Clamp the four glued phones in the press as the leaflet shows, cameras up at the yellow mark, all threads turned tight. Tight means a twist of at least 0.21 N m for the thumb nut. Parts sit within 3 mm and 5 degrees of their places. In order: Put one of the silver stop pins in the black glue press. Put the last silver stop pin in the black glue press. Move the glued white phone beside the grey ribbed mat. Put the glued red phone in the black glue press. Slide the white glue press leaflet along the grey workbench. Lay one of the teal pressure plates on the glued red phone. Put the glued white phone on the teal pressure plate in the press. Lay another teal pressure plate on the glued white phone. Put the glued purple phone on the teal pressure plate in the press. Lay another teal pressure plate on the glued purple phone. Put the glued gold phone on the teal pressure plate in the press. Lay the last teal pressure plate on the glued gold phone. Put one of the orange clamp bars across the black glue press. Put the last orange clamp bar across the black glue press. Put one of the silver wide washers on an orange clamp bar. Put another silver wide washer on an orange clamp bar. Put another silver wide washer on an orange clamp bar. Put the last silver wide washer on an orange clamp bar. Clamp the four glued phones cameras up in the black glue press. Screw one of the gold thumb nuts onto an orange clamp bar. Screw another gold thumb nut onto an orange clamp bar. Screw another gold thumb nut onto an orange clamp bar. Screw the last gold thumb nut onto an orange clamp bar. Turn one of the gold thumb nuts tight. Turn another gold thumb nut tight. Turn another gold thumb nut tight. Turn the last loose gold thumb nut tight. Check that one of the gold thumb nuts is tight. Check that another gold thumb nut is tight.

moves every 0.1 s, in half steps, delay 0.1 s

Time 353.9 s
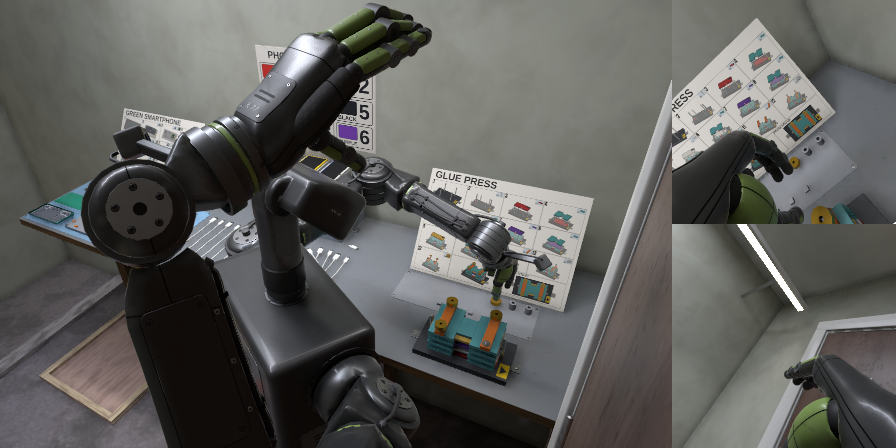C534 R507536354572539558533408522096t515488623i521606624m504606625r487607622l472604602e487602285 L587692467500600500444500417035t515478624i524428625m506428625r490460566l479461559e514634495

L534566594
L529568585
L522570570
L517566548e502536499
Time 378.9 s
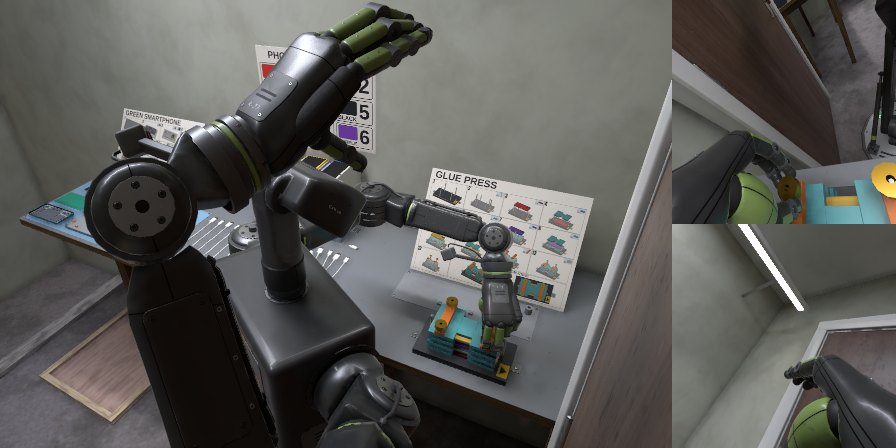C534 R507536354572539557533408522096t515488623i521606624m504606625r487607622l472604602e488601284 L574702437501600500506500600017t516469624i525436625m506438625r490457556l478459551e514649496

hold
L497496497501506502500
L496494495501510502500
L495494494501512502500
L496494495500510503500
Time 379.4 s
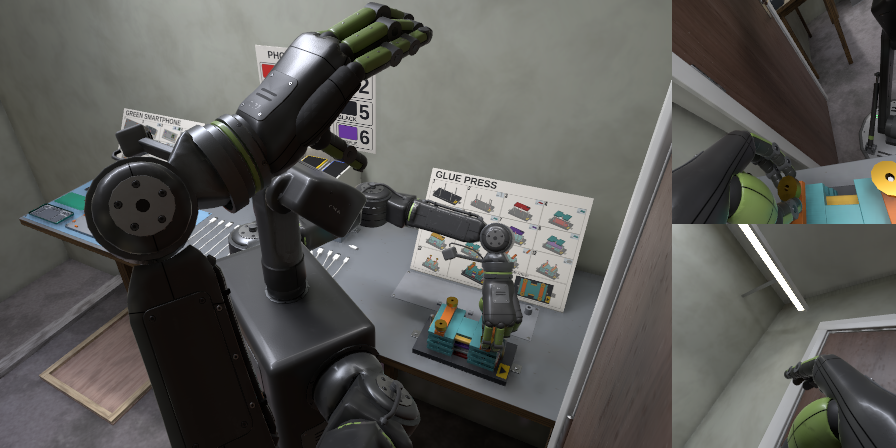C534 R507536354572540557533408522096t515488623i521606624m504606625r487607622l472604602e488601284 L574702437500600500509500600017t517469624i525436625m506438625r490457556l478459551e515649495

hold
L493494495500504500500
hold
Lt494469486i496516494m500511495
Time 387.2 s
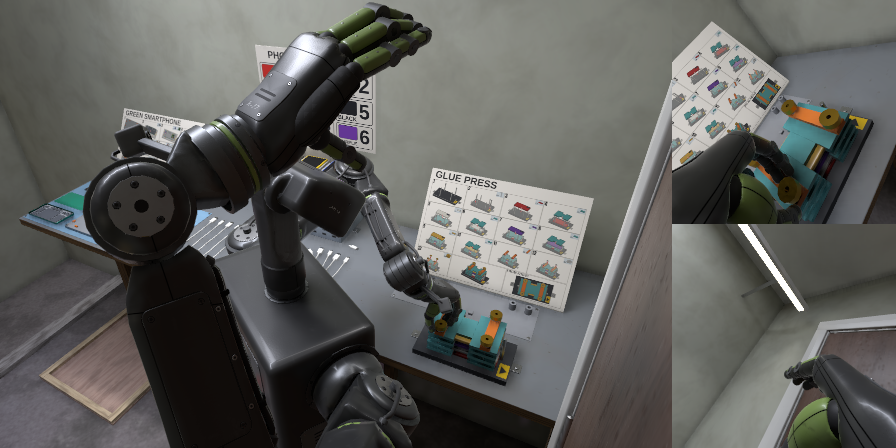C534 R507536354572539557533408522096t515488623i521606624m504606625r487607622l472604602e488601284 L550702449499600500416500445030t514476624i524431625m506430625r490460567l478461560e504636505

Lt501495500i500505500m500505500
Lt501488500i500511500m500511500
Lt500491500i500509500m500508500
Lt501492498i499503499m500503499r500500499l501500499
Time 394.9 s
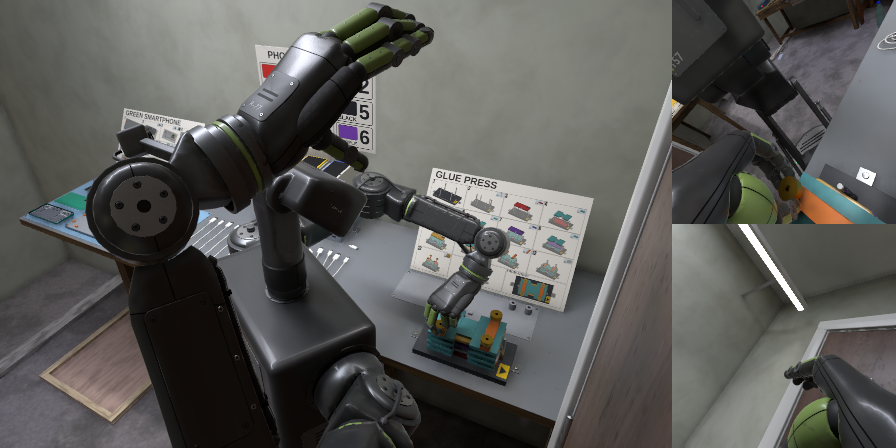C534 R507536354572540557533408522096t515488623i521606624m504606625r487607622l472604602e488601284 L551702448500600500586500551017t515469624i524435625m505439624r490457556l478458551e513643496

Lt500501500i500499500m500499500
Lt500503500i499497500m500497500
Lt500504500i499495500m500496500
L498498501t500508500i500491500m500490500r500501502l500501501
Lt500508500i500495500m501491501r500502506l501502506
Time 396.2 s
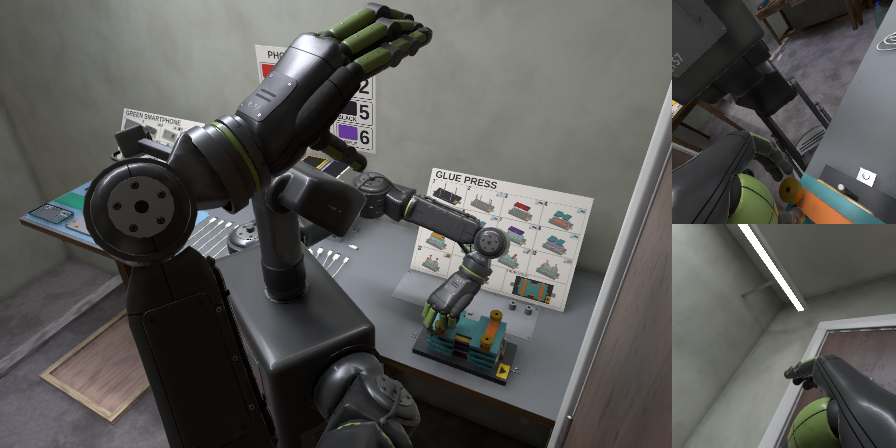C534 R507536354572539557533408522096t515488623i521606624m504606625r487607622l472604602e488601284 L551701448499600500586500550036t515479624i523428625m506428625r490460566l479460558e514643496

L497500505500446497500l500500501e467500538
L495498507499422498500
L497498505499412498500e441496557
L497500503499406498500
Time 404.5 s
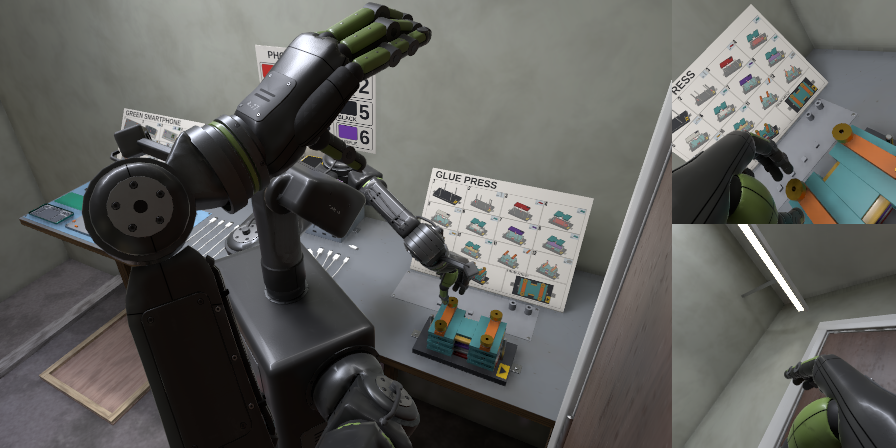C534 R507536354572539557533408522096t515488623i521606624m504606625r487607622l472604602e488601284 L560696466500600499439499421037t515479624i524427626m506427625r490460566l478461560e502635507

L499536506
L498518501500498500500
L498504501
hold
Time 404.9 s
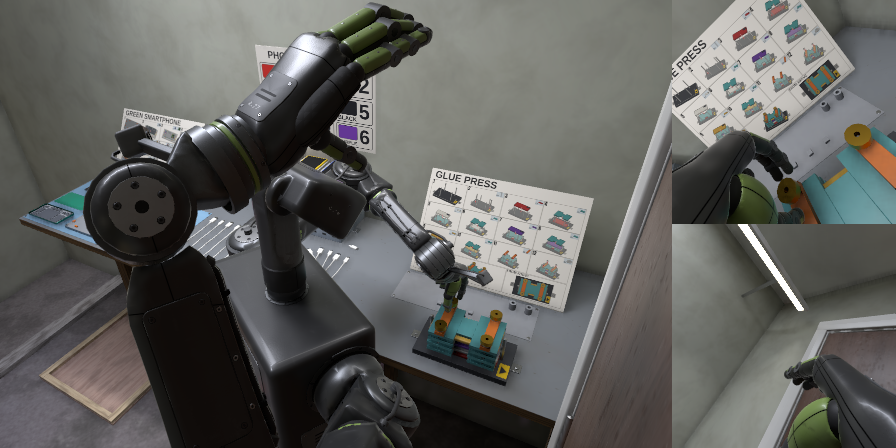C534 R507536354572539557533408522096t515488623i521606624m504606625r487607622l472604602e488602285 L560702467500600500447500415037t515479624i524427626m506427625r490460566l478461560e503638506

hold
L489498509t500496500i500503500m500502500
L479496515t501485497i499508498m500507498r500499498l501500498
L471498512t501494499i500504499m500503499r500500499l501500500
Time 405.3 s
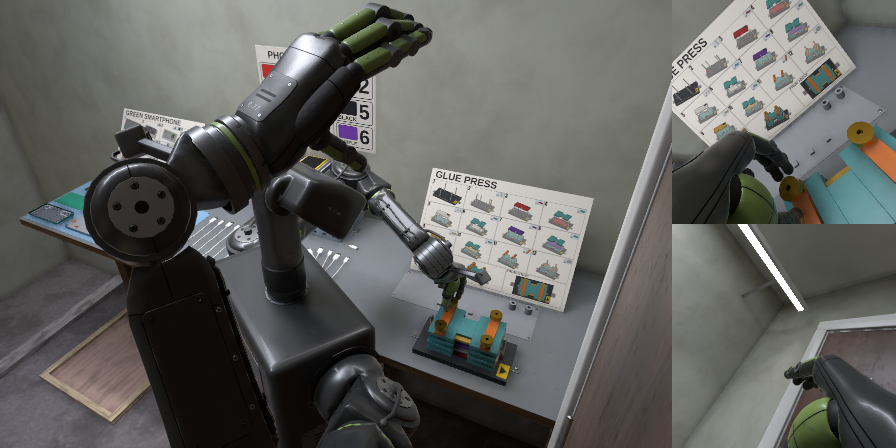C534 R507536354572539557533408522096t515488623i521606624m504606625r487607622l472604602e488602284 L558701469500600500446500416030t515475624i524431625m506430625r490460566l478461559e501638508

L472498500t501484496i499509498m500508498r500500498l501500498
L498500478t499507502i501497501m500498501r500500501l500500501
L529500460t499507502
L552500456
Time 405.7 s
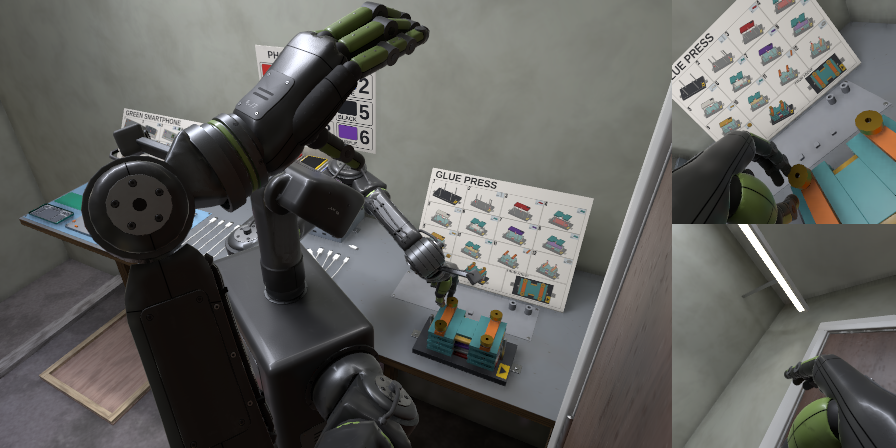C534 R506536355572539557533408522096t515488623i521606624m504606625r487607622l472604602e488602285 L557701466500600500447500415029t515472624i524424626m506432625r490460565l479461559e503638506

L559500471e540496464
L544498502i500504500m501505499
L516498538
L478500552
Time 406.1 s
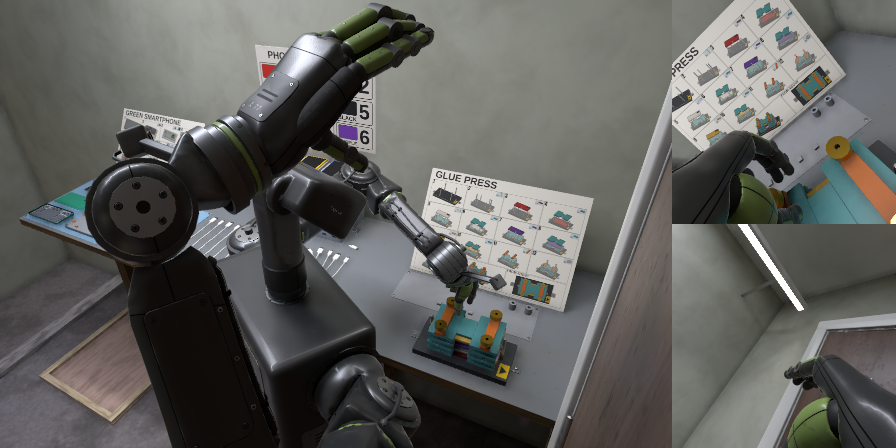C534 R508536353572539558533408522096t515488623i521606624m504606625r487607622l472604602e488602284 L566701466499600500446500416031t515476624i524430626m506430625r490460566l478461560e506638504

L452500543
L440500516
L447500492
L485500466t496496499e518496487
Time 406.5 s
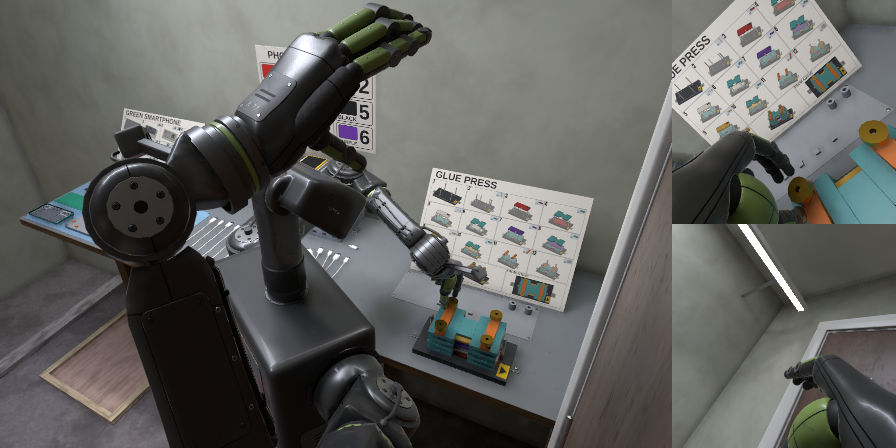C534 R506536354572539557533408522096t515488623i521606624m504606625r487607622l472604602e488601284 L556701470500600500447500415031t515477625i524431626m506430625r490460566l478461560e499638509

L527500454t499499500e546494464
L553500458
L559500471t501500500i500508498
L545498501
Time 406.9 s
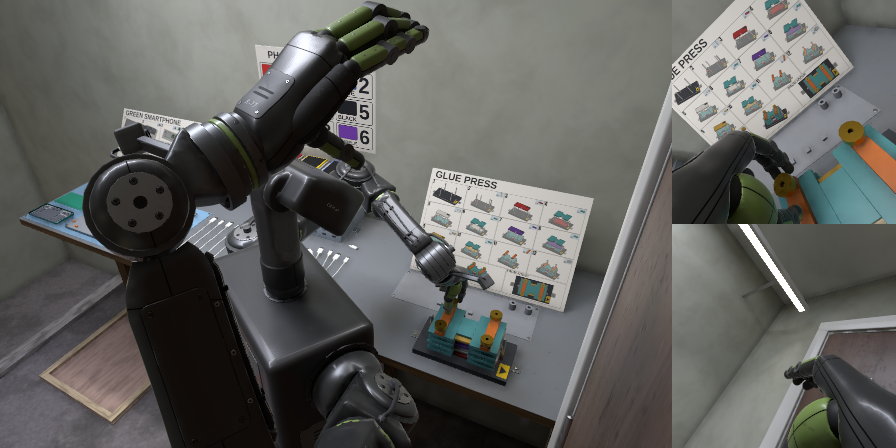C534 R507536355572540557533408522096t515488623i521606624m504606625r487607622l472604602e488601284 L564701463500600500447500415032t514476625i524430626m506427626r490460566l478461560e507638503

L515498537i499500500
L478498552
L457498542
L466500510t497499500
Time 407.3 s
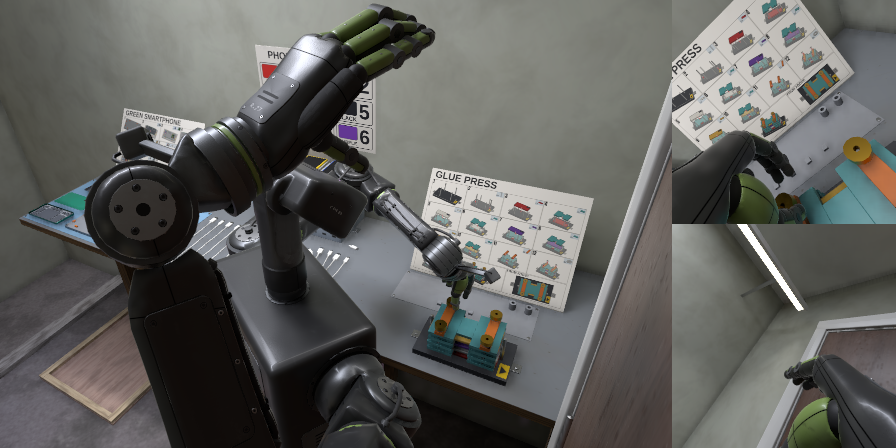C534 R507536353572539557533408522096t515488623i521606624m504606625r487607622l472604602e488601284 L562701470500600499446500416035t523480625i523430626m506430625r490460566l478461560e502638508

L487504485
L499504480t492494499
Lt498498499
Lt500499500
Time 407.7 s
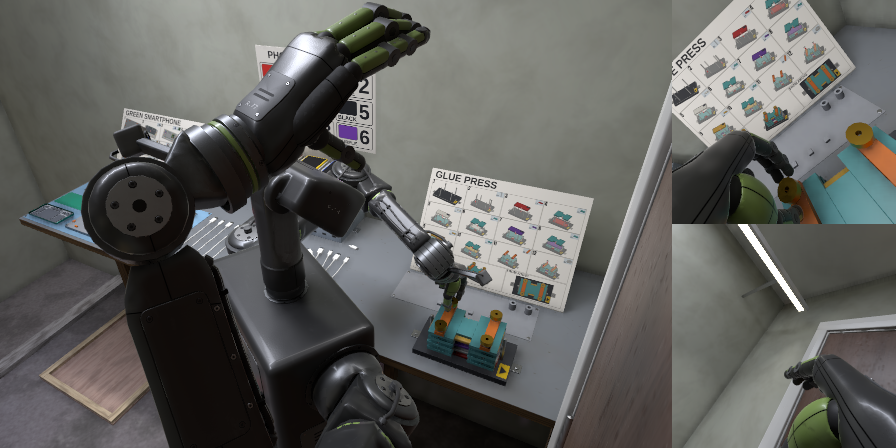C534 R507536354572539557533408522096t515488623i521606624m504606625r487607622l472604602e488601284 L560702467500600500447500415030t514476624i523430626m506430625r490460566l478461560e503639507

Lt501501500
Lt501495500i500507500m500505500
Lt501489500i500512500m500512500
Lt501496500i500503500m500501500
Lt501488497i499505498m500504498r500500498l501500498
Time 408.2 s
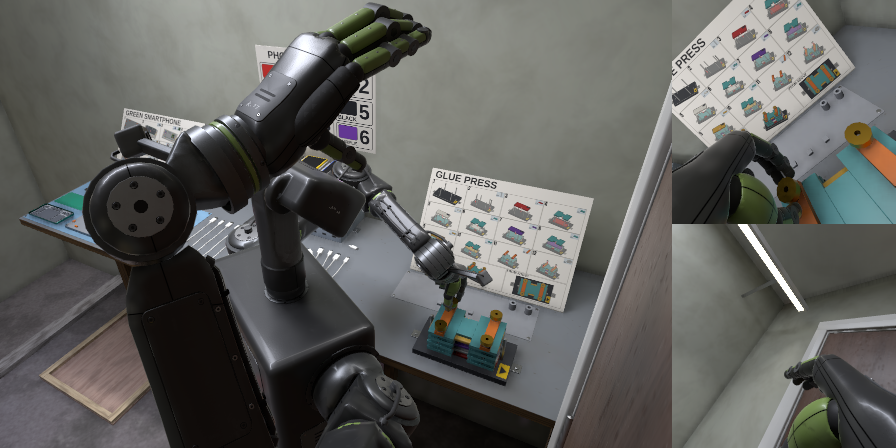C534 R507536354572539557533408522096t515488623i521606624m504606625r487607622l472604602e488601284 L560702468500600500447500416021t515472625i524435627m506436626r490460566l478461560e503639507

Lt503476491i498511495m499508495r500500497
Lt504469486i498516493m499513493l501500497
L501498502500504500500t504471487i498516494m499513494r500500497l501500497
L501496502500516500500t504469487i498519493m500514494r500500497e488490510
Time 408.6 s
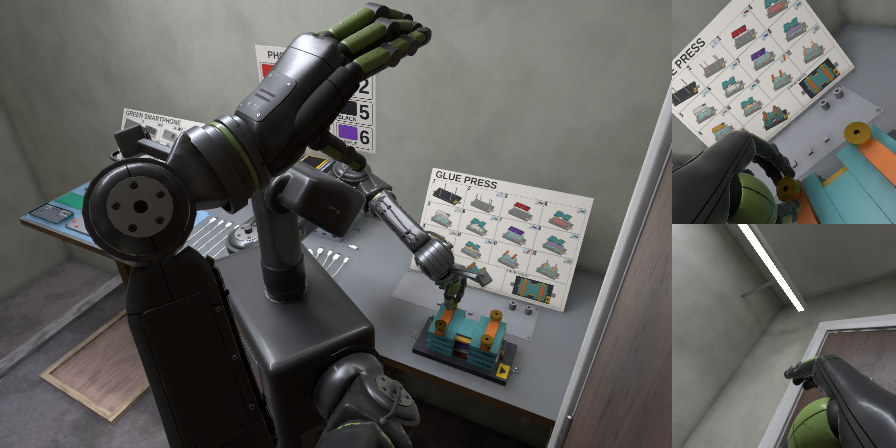C534 R507536354572539557533408522096t515488623i521606624m504606625r487607622l472604602e488601284 L560702467500600500446500416018t515469624i524435625m506436624r490460563l479461557e503639507

L501496502500530500500m500514495l500500498
L501496502500538500500i497518494r500500497l500500498
L501496502499540498500l500500498
L501496502499538498500
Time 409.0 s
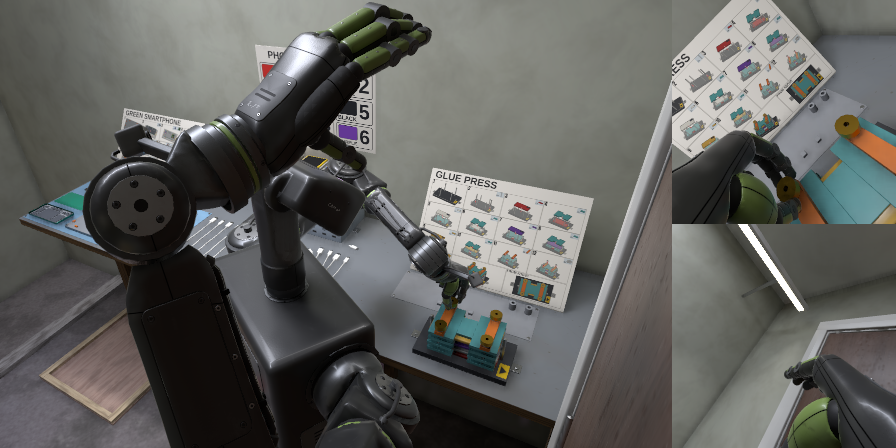C534 R507536354572539557533408522096t515488623i521606624m504606625r487607622l472604602e488601284 L560702467499600500429500430017t517469624i524436625m505438624r490460560l479461554e497638511

L503496500500538500500t500469487m500512495r500499498l500499498e470490517
L503496500500540500500
L502496499500540500500
L503498500499540498500t498469487m501511495r500499499l500499499
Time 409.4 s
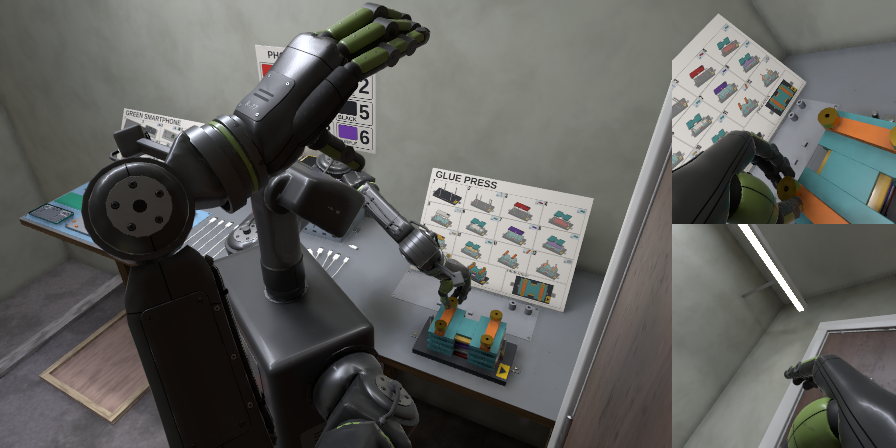C534 R506536354572539558533408522096t515488623i521606624m504606625r487607622l472604602e488601284 L560702468499600500412500453017t519469624i523435625m505438624r490459558l479460552e491637515

L503498500499540498500
L502496499500538500500t497469487r500499499l500499499
L503498497500538500500e476492509
L503498497500540500500t496469487r499499499
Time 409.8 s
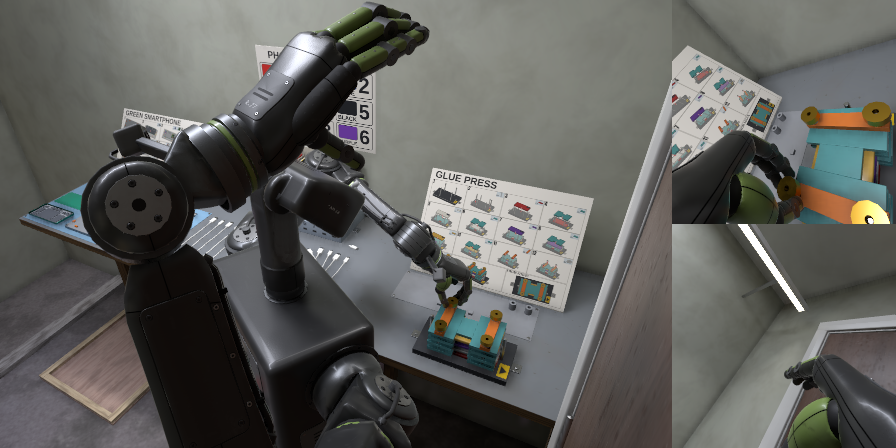C534 R506536354572539557533408522096t515488623i521606624m504606625r487607622l472604602e488601284 L560702468500600500402500480017t518469624i523435625m505438624r490458557l478459551e485636518

L502496499500540500500
L502496499499540498500
L502498499499538498500
L502498499500528500500t496469486
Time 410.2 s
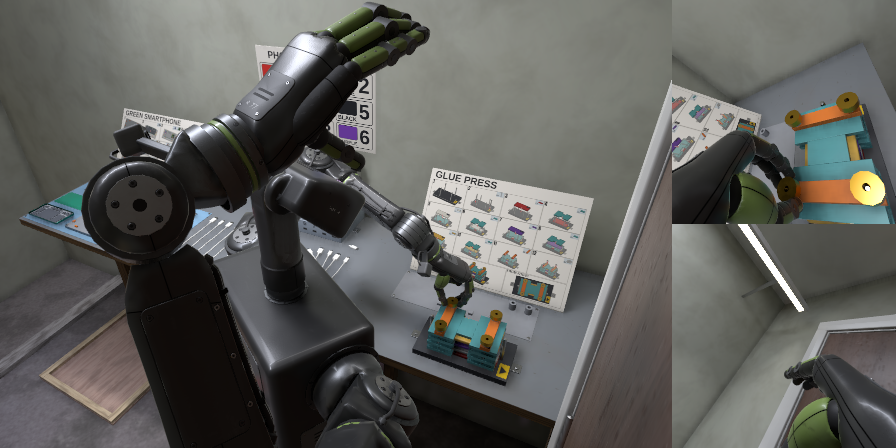C534 R507536354572539557533408522096t515488623i521606624m504606625r487607622l472604602e488601284 L560702468500600500400500509017t518469624i523436625m505438624r490458556l478459551e480636519

L502496499498518501500
L503496497498514501500
L502496499500514500500
L502496499500512500500
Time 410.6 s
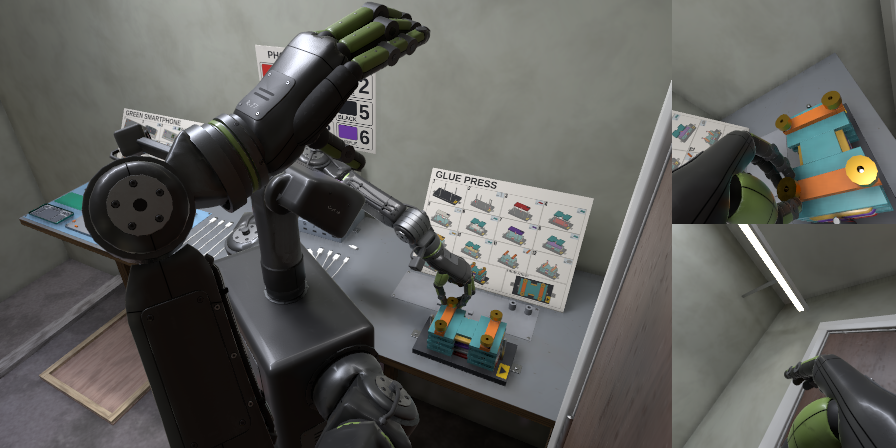C534 R507536354572539557533408522096t515488623i521606624m504606625r487607622l472604602e488601284 L560702468500600500403500523017t517469624i523436625m505438624r490458556l478459551e479635520

L502496499500512500500t495469486i498517494r500499500e502494499
L502496499500514500500
L502498499500514500500
L503496500500514500500
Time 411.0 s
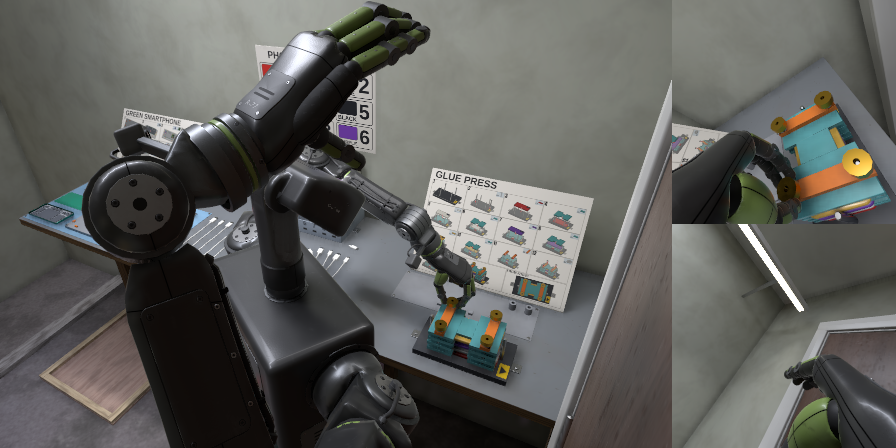C534 R507536354572540557533408522096t515488623i521606624m504606625r487607622l472604602e488601284 L560702468500600500405500532017t515469624i524436625m505438625r490457556l478459551e479635520

L503496500500514500500
L503496500500514500500
L503496500500514500500
L502498499500524500500
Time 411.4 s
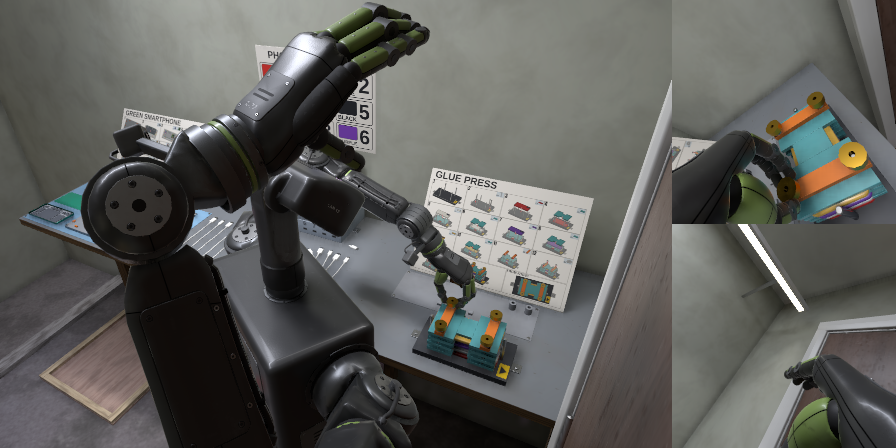C534 R506536354572539557533408522096t515488623i521606624m504606625r487607622l472604602e488601284 L560702468500600500409500541017t515469624i524436625m505438625r490457556l478459551e479635520

L503498497500532500500
L500500500500498500500
L500500500500484500500
hold
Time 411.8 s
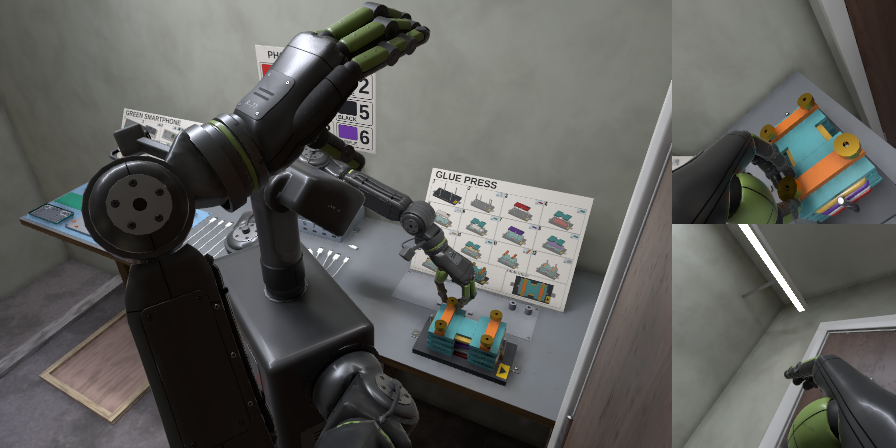C534 R507536354572539557533408522096t515488623i521606624m504606625r487607622l472604602e488601284 L560702468500600500411500546017t515469624i524436625m505438624r490457556l478459551e478635520

L502498499
hold
hold
L502498499500506500500
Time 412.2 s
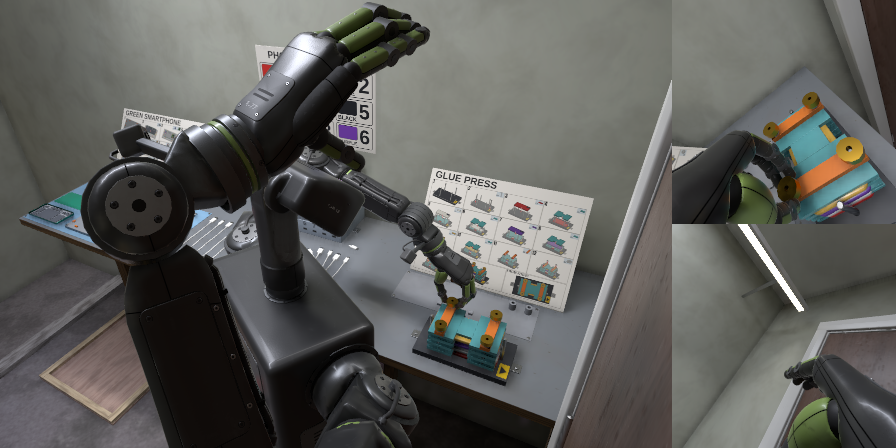C534 R507536354572539557533408522096t515488623i521606624m504606625r487607622l472604602e488601284 L560702468500600500411500545017t515469624i524436625m505438624r490457556l478459551e479635520

L503496497498512501500
L503496497498512501500
L502496496500512500500
hold
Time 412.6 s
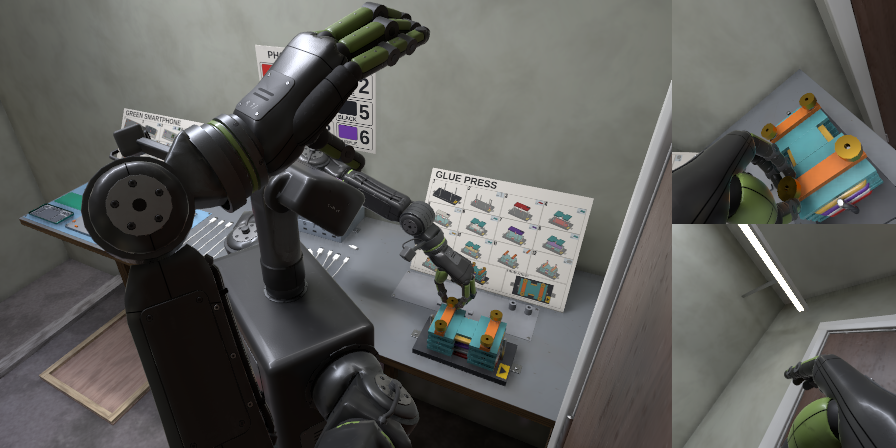C534 R507536354572539557533408522096t515488623i521606624m504606625r487607622l472604602e488601284 L560702468500600500414500550017t516469624i524436625m505438624r490457556l478459551e479636520

hold
hold
L502498499500500500500
hold
Lt494469486m501511495
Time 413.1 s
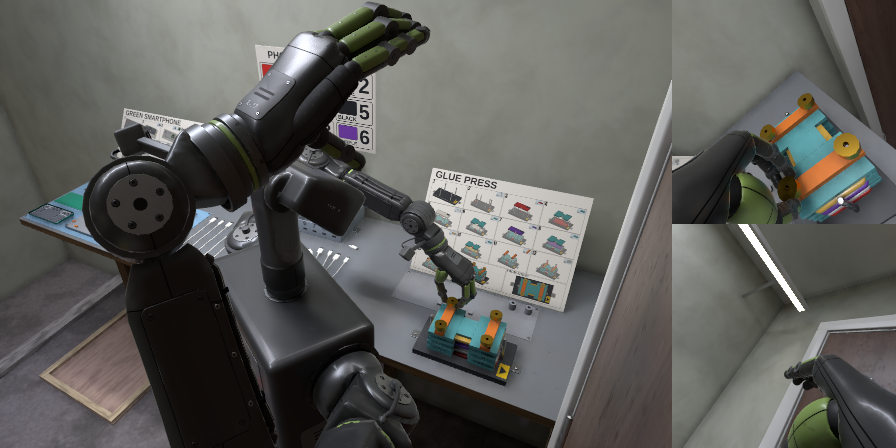C534 R507536354572539557533408522096t515488623i521606624m504606625r487607622l472604602e488601284 L560702468500600500414500551017t516469624i524436625m505438624r490457556l478459551e479636520

hold
Lt497478492i498512496m500508497
Lt498493498i499504499m500502499
L500498497t500501500i500499500m499499500
Lt500503500i500497500m500496500
Lt499505500i500495500m500494500
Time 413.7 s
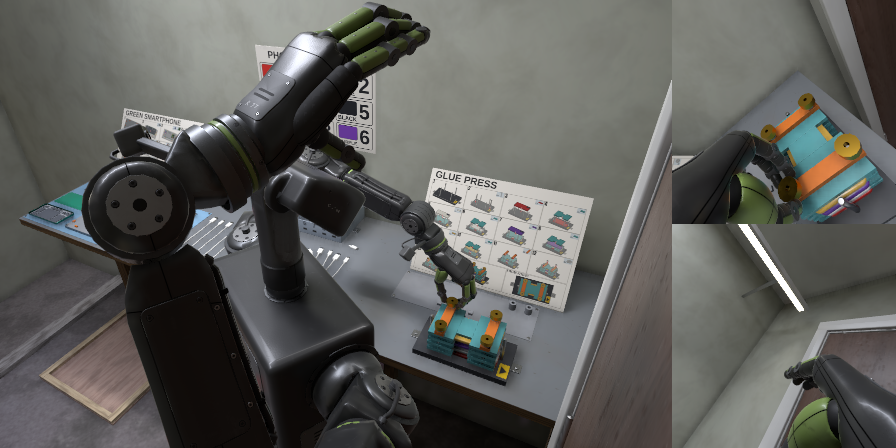C534 R507536354572539557533408522096t515488623i521606624m504606625r487607622l472604602e488601284 L561702468500600500414500552022t517472624i524434626m505436625r490457556l478459551e479636520

Lt498508500i500492500m501490501r500500503l501502503
Lt498508500i500495500r500502506l501502505
Lt499504500m501496500r500501504l500501504
Lr500502506l500500502
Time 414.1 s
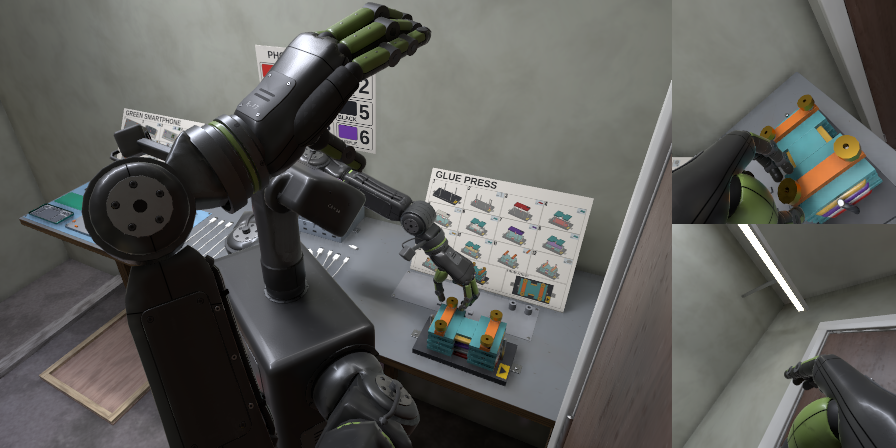C534 R507536354572539557533408522096t515488623i521606624m504606625r487607622l472604602e488601284 L561702468500600500415500552038t515480624i524427625m506427625r490458561l479461555e479636520

Lt500499500r500502504l500500502
Lt500499500
Lr500500502
Ll501500502
hold
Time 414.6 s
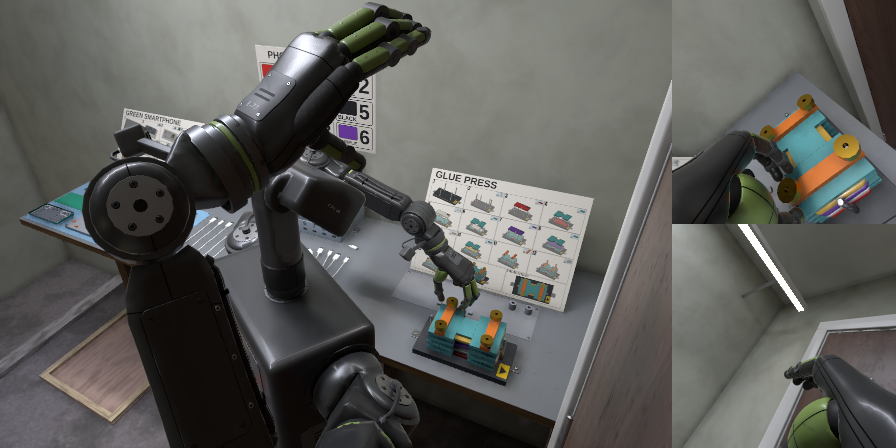C534 R507536354572539557533408522096t515488623i521606624m504606625r487607622l472604602e488601284 L560702468500600500415500552037t515479624i524427625m506428625r490460566l479461558e479636520

hold
L502474499500502500500l500500501
L505450496500496500500
L515448490500470500500
L526462484501446502500
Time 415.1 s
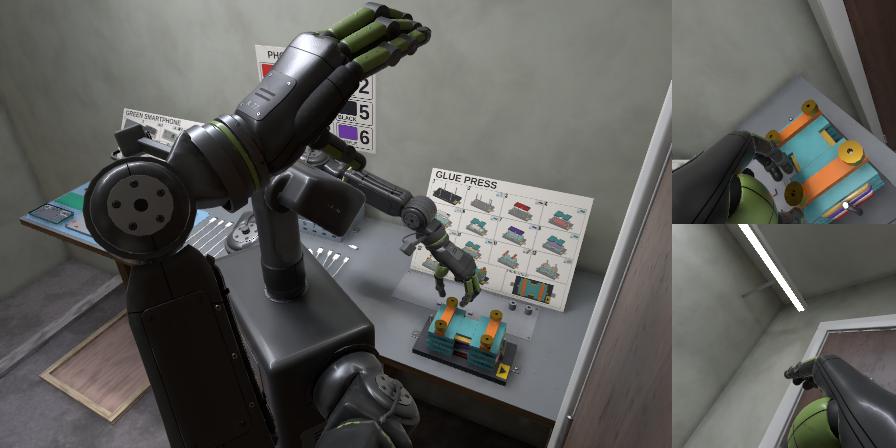C534 R507536354572539557533408522096t515488623i521606624m504606625r487607622l472604602e488601284 L561695467500600500413500549037t515479624i524427625m506428625r490460566l478461559e479632519

L533480480501430502500e549498480
L539494478500420500500e562524477
L543502477499414498500
L545504476499410498500
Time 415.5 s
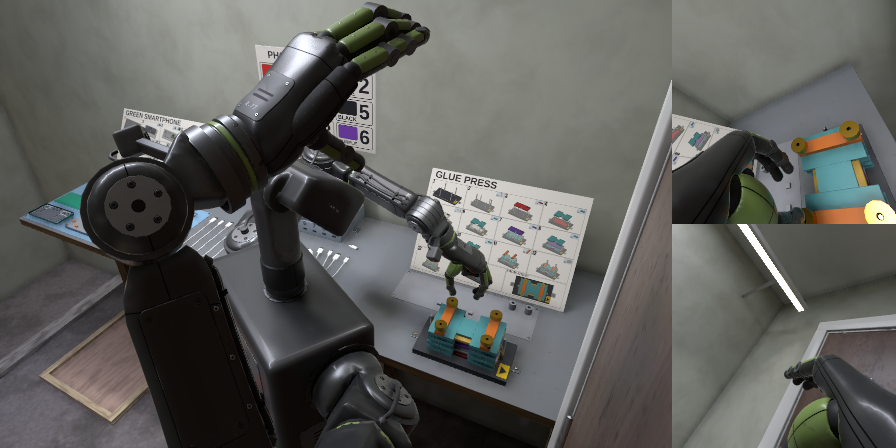C534 R507536354572539557533408522096t515488623i521606624m504606625r487607622l472604602e488601284 L568692463499600500400499497037t515479624i524427625m506428625r490460566l478461559e492633513

L545504476502406499500
L543504474502406499500e603498414
L542510475500410500500e593504409
L538520476501416502500e580516409
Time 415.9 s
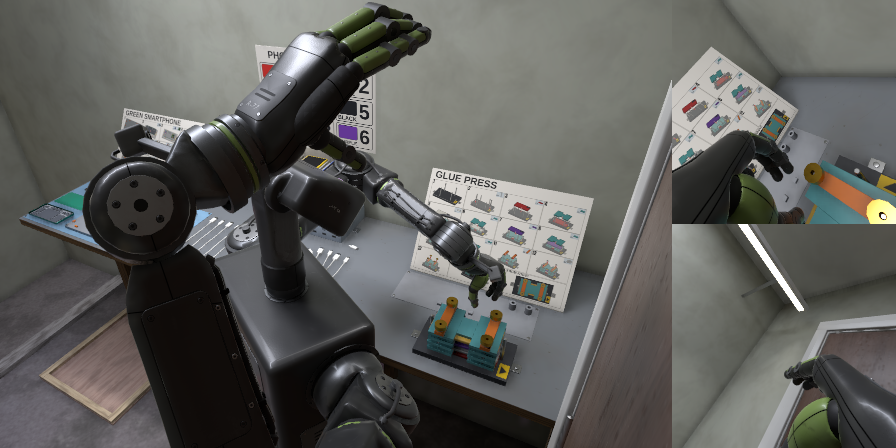C534 R507536354572540557533408522096t515488623i521606624m504606625r487607622l472604602e488601284 L578693457500600499424500435037t515479624i524427625m506428625r490460566l478461559e512633497

L527532483501436502500e561524423
L514542491502466499500
L503536500
L498516504500498500500
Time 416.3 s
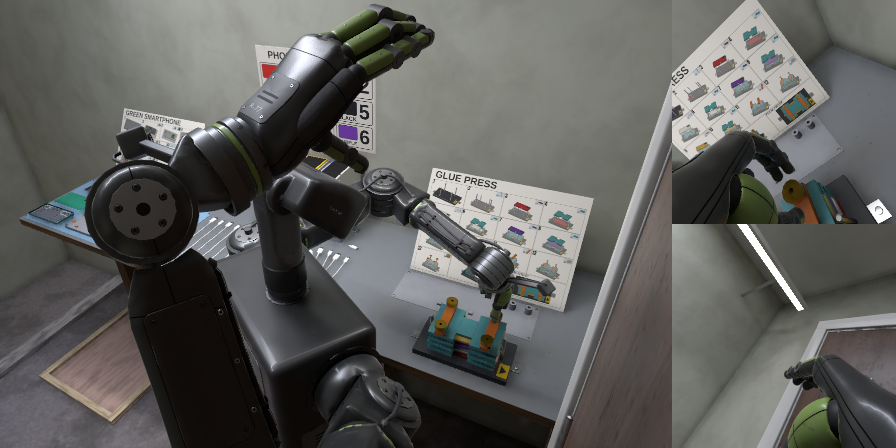C534 R507536353572539557533408522096t515488623i521606624m504606625r487607622l472604602e488601285 L583700454500600500455500411037t515479624i524427625m506428625r490460566l478461559e520638486

hold
hold
L499500498
hold
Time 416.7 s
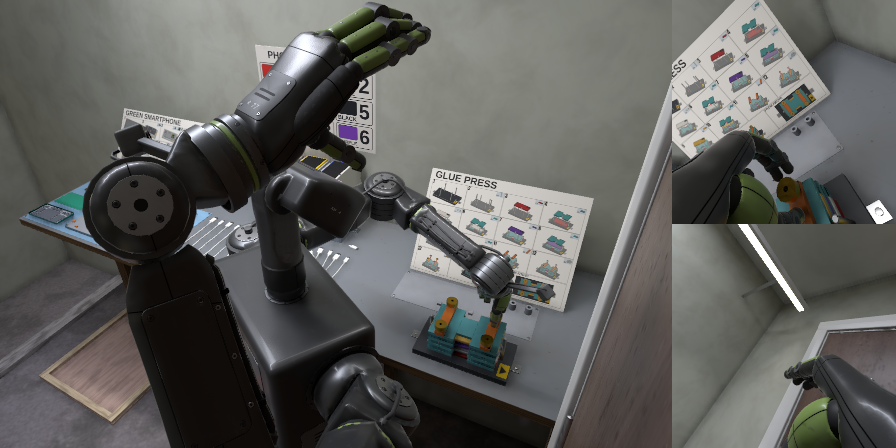C534 R507536354572539557533408522096t515488623i521606624m504606625r487607622l472604602e488601284 L583701454500600500455500411037t515479624i524427625m506428625r490460566l478461559e521639486

L497500503i499501500
L486498512t501491498i499505499m500503499r500500499
L476498518499500498500t500497500i500503500m500502500r500501500
L469498513t501488498i500506499m500505499r500500499l501500499
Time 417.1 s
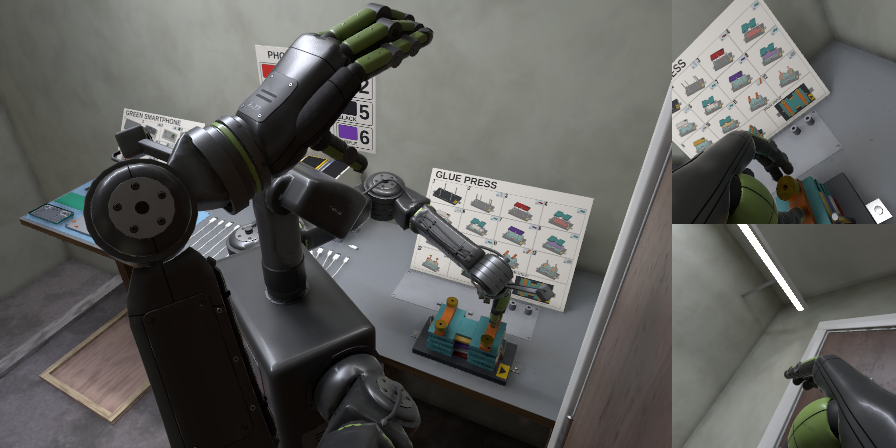C534 R507536354572539557533408522096t515488623i521606624m504606625r487607622l472604602e488601284 L582701455500600500455500411031t516475624i523430625m506429624r490460566l478461559e519638489

L473498499t499502501i500499500m500501501r500500501l500500501
L500498479m500500501
L532498463l500500501
L554498465i501501500
